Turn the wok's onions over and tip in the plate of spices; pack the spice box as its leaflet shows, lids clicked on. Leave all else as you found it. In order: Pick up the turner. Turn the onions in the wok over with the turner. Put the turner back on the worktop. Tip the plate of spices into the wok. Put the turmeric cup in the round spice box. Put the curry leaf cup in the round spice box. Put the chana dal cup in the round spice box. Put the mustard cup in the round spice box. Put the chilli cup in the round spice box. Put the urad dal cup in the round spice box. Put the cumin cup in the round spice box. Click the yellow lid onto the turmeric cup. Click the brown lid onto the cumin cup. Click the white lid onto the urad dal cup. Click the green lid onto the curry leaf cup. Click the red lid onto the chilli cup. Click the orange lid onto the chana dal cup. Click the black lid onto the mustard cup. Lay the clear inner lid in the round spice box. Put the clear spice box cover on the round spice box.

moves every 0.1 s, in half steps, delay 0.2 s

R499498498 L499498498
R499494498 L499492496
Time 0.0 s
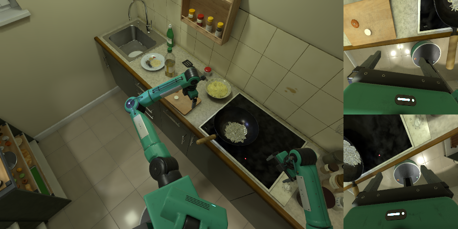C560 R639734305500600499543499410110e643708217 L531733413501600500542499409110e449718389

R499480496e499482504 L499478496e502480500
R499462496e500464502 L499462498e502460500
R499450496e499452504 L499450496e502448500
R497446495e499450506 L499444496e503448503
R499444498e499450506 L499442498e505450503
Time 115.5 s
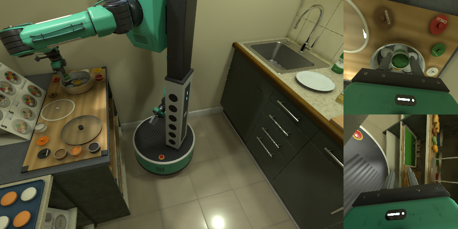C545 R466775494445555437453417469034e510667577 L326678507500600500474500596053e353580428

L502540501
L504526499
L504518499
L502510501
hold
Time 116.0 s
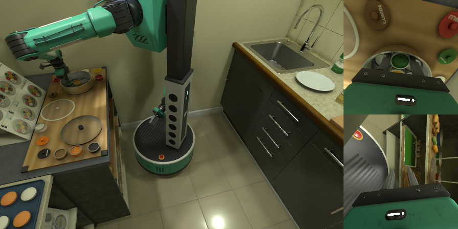C545 R466775494445555437453417469034e510667577 L326690507500600500474500596053e353587432

hold
L502502501500500500514
L502502501500500500506
hold
hold
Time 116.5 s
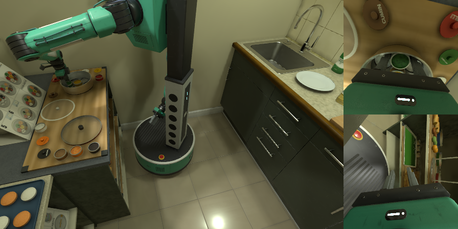C545 R466775494445555437453417469034e510667577 L326691507500600500474500596061e353587433

L502486501
L502472501
L502446501
L504416499e500456477
L511414480500498500500
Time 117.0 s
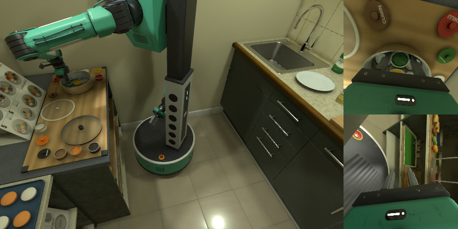C545 R466775494445555437453417469034e510667577 L326688507500600500474500596059e353586432

L526440450500496500500
L539472421500494500500
L546492407500492500500
L549502402498490499500
L550504400498490499500e555484417
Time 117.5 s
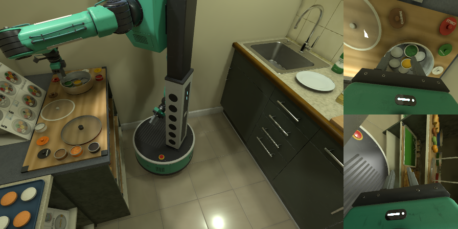C545 R466775494445555437453417469034e510667577 L332673495500600501470499596059e357578418

L550504400500492500500
L551502402500492500500
L552504399499492498500
L551504402500492500500
L551504402500492500500
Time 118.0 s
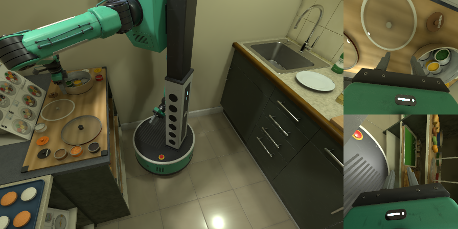C545 R466775494445555437453417469034e510667577 L345674468500600500463500593059e374575395

L550502400500490500500
L548502400500490500500
L551504402499492498500
L551504402499492498500
L551504402500492500500e593480461
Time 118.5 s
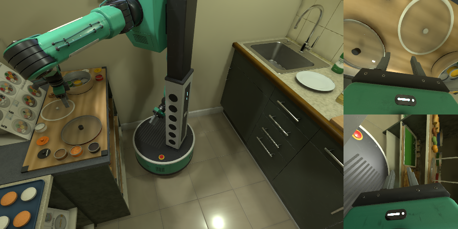C545 R466775494445555437453417469034e510667577 L357675443500600501456499590059e398570377

L550504400498492501500e599482466
L549502402500490500500
L551502402500490500500
L550504400500492500500
L548506400499492498500e576474490
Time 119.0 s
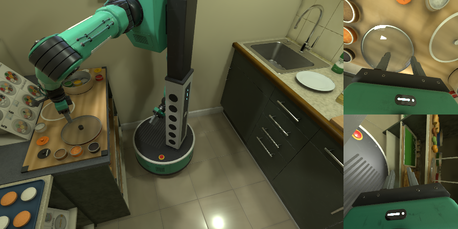C545 R466775494445555437453417469034e510667577 L370676416500600501449499586059e423564367

L549506402499490498500e569478494
Re500500500 L547512405498488501500e557482497
L546524407498486501500e539488500
L538526424500488500500e523496500
L526518448500490500500e516500500
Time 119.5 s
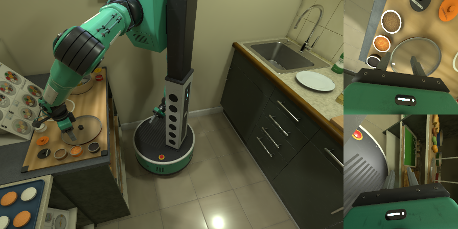C545 R466775494445555437454417469034e509667577 L384679386500600500440500580059e443557365

L515510471
L508504490
hold
L501498502
hold
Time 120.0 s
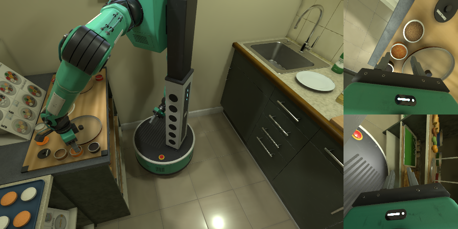C545 R466775494445555437453417469034e510667577 L389683376500600500435500576059e447557365

hold
hold
L499498504
hold
hold
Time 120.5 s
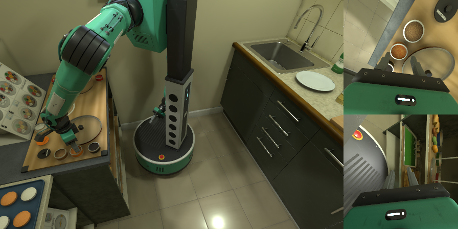C545 R466775494445555437453417469034e510667577 L389683376500600500435500576059e447557365

hold
hold
hold
hold
L498502492500500500505
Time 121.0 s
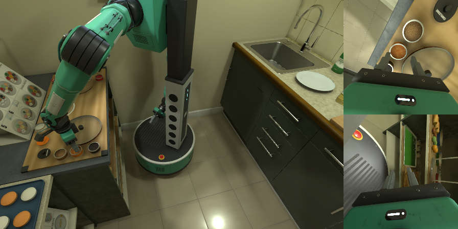C545 R466775494445555437453417469034e510667577 L389683376500600500436500576059e447557365

L496508485
L496520485
L499530488
L498528494
L501520498
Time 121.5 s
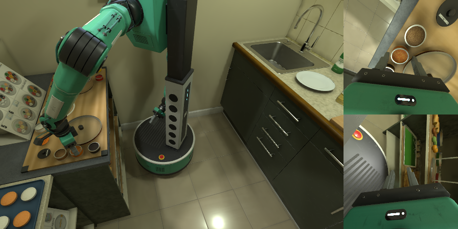C545 R466775494445555437453417469034e510667577 L388687373500600500436500576064e445558365

L502510501
hold
hold
hold
L501498502500500500474
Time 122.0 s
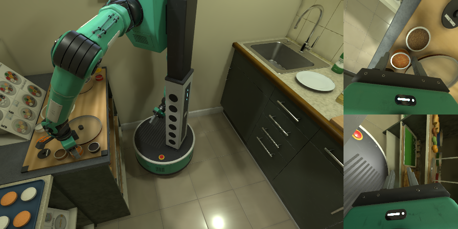C545 R466775494445555437453417469034e510667577 L388691373500600500435500576064e440560365

hold
hold
hold
L501490502
L501472502e525494500
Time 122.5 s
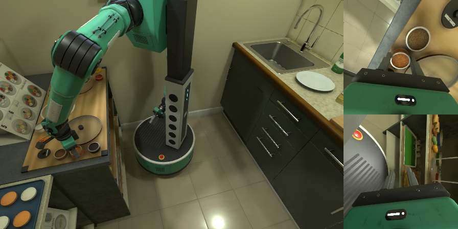C545 R466775494445555437453417469034e510667577 L388691373500600500435500576053e440560365

L501446504e544484501
L502416506e557468504
L493412527500506500500e538466504
Re499498496 L479432561500518500500e509480502
L468462589499524498500e477500500
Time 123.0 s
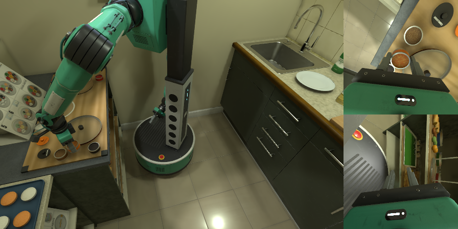C545 R466775494445555437453417469034e510667578 L388677373500600500436500577053e449556365

Re502502501 L460484601500528500500
L460494606500530500500
L460498606500530500500
L461498605500530500500
L461496605501530502500e423532508
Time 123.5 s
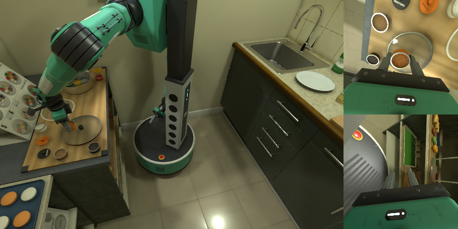C545 R466775494445555437453417469034e510667577 L378670398500600500456500590053e442555365

L462496607501528502500e417536514
L462498607500528500500e409534518
L461498605500530500500
L461496605500530500500
L463496605500530500500
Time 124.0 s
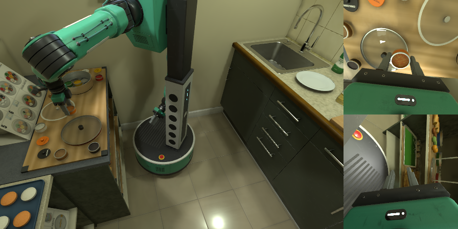C545 R466775494445555437453417469034e510667577 L367671427500600500482500598053e419563368

L464496607501530502500
L464498607501528502500
L461498605500528500500
L461496605500530500500
L461496605501530502500e414518572
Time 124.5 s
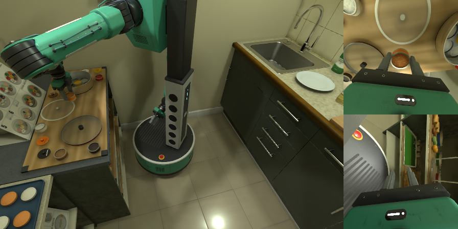C545 R466775494445555437453417469034e510667577 L356671455500600500510500600053e393572379

L463496605501530502500
L463496605500530500500
L463498605500528500500
L463496605501528502500
L463496605501530502500e441508592
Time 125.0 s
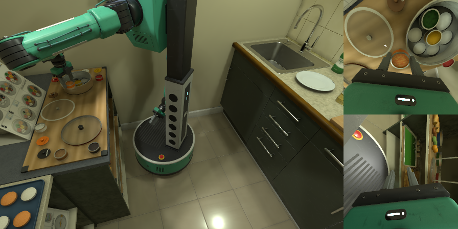C545 R466775494445555437453417469034e510667577 L345671484500600500537500593053e370578400

L463498605500530500500
L463502605500530500500
L465506602500528500500
L470508584501524502500
L481506561502518501500
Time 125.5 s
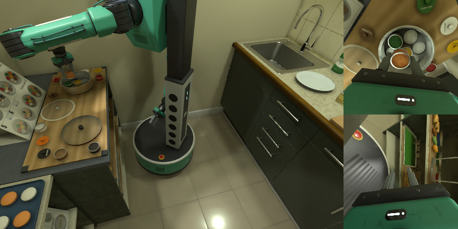C545 R466775494445555437453417469034e510667577 L335671512501600500561500579053e354582426

L490502534502510501500
L497500513500504500500
hold
hold
hold
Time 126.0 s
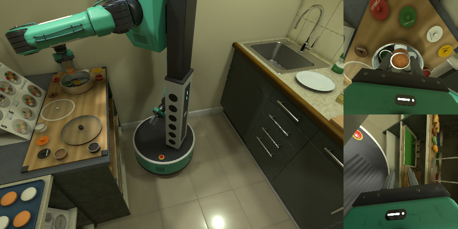C545 R466775494445555437453417469034e510667577 L330673523500600500570500571053e350584439

hold
L504496499
hold
L504496499
hold
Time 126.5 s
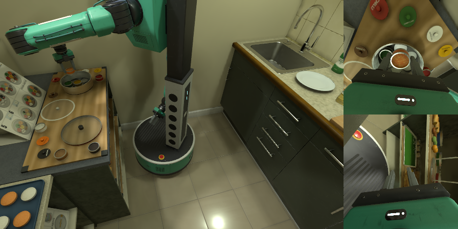C545 R466775494445555437453417469034e510667577 L330673523500600500570500571053e350584439

hold
hold
hold
hold
hold
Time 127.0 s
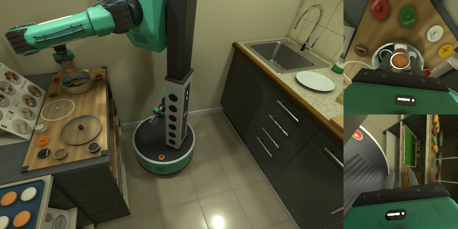C545 R466775494445555437453417469034e510667577 L331673523500600500570500571053e350584439

L504512501
L505530503e499510511
L504552501e500520516
L502564501e503532518
L502558499e503530518
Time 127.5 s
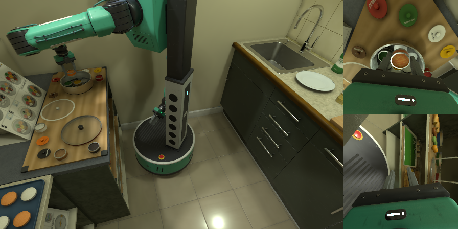C545 R466775494445555437453417469034e510667577 L331676523500600500570500571053e350586440

L502542501
L502526501
L502518501
L502510501
hold
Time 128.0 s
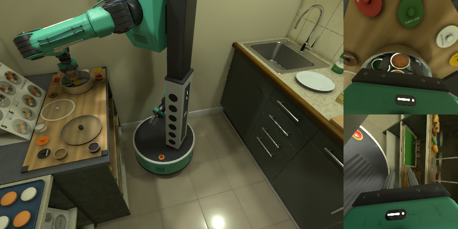C545 R466775494445555437453417469034e510667577 L331690523500600500570500572053e351592444

hold
L502508501500502500514
L502508501501502502506
hold
hold
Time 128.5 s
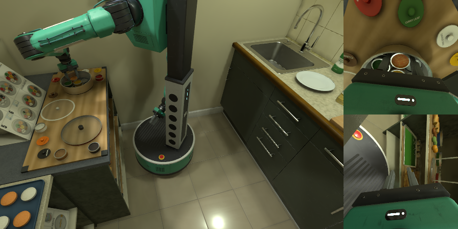C545 R466775494445555437453417469034e510667577 L331690523501600500570499571053e351592443

L502492501
L502478501
L504460499
L505432495
L509412485498502501500e497454472
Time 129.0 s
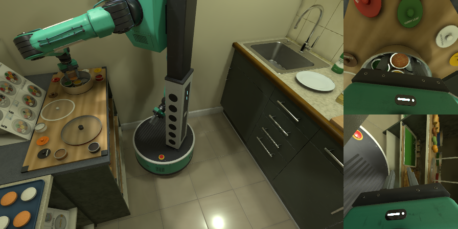C545 R466775494445555437453417469034e510667577 L331690523500600501570500571059e351592443

L526426458498506499500e505456449
L545456428499510498500e519468423
L554482407500514500500
L555496403500516500500
L557504402499516498500
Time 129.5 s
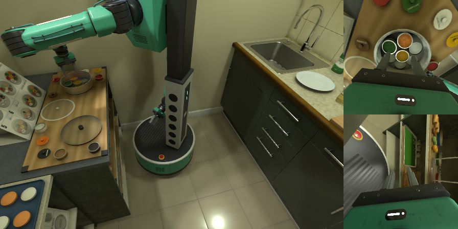C545 R466775494445555437453417469034e510667577 L336673514500600500573500568059e353582431

L558504404499516498500
L558504404500516500500
L558502404498514501500
L558502404498514499500
L558504404499516498500
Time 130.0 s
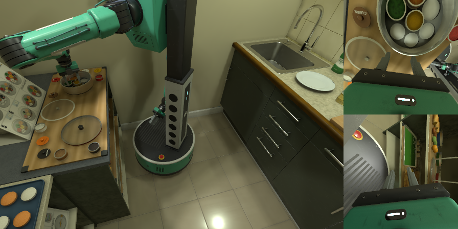C545 R466775494445555437453417469034e510667577 L352674485500600501584500555059e366580405

L558504404500516500500
L558502404500516500500
L558502404499516498500
L556504405500514500500
L558504404500514500500
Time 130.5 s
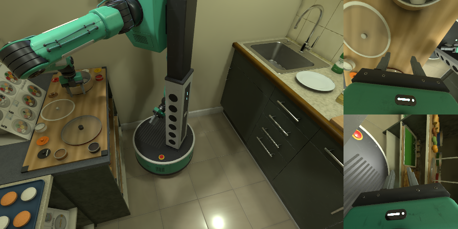C545 R466775494445555437453417469034e510667577 L367675459500600501591500542059e386574384

L558502404498516501500e600466449
L558502404498516501500e605466458
L558504404499514498500e605464466
L558504404499514498500
L556504405500516500500
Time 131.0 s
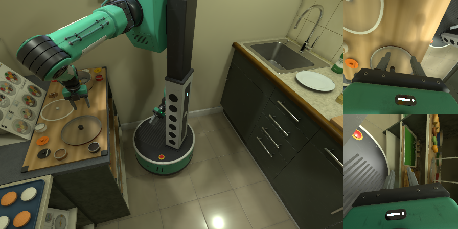C545 R466775494445555437453417469034e510667578 L382676433500600500596500529059e413565370

L556502405500516500500
L556504405500516500500e576450497
L558506406500516500500e565452502
L556510407500518500500e543458507
L555518409499524498500e519462508
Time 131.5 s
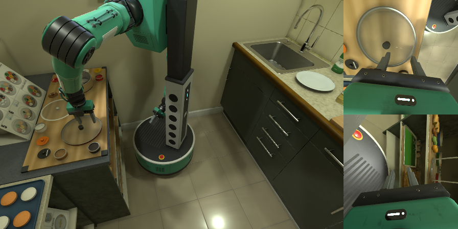C545 R466775494445555437453417469034e510667577 L397677406500600501599500514059e437552366

L549524417499526498500e500474506
L537522437500522500500e486482504
L523516461500516500500e486492502
L512508482e492498500
L505500497498502501500e498500501
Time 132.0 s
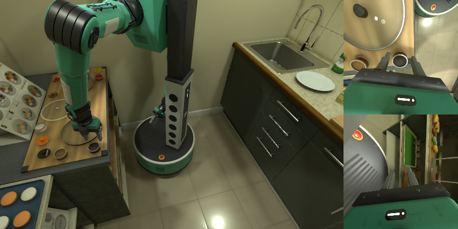C545 R466775494445555437453417469034e510667577 L409683385500600501600500494059e442543367

Le498500501
L501498502
hold
hold
hold
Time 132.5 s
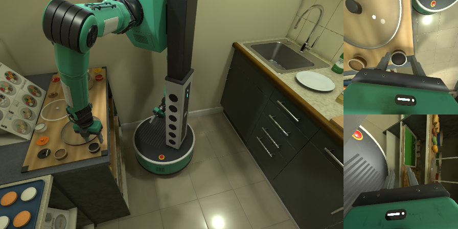C545 R466775494445555437453417469034e510667577 L410683383500600500600500492059e441543367

hold
hold
hold
L501498504
hold
